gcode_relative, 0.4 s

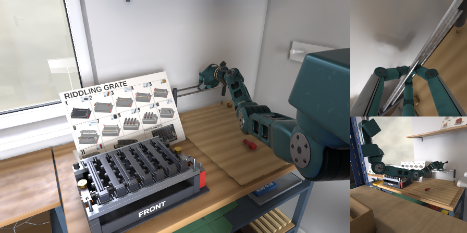R 864 1 146, 70 25 -67, -64 -22 -74, 0, tips 0 -8 148, 5 3 151, -5 3 151. Base. Camera -205 324 562, 87 -15 -46, -18 -98 -1

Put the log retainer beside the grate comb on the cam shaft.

G91 G1 X-52.4 Y-42.3 Z9.0 A5.4 B-5.0 C2.8 S26.0
